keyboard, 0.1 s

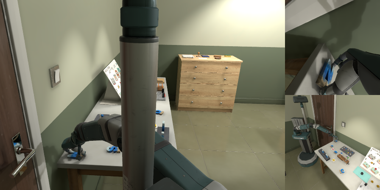R -308 621 862, 14 87 48, -96 0 28, 44, tips 15 5 125, 15 85 125, 6 44 71. Base. Camera 635, 1 35 94, 100 -2 0

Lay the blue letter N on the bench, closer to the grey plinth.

> r6 x15 thumb -1 2 -1 index -1 -2 -1 middle 0 0 -1
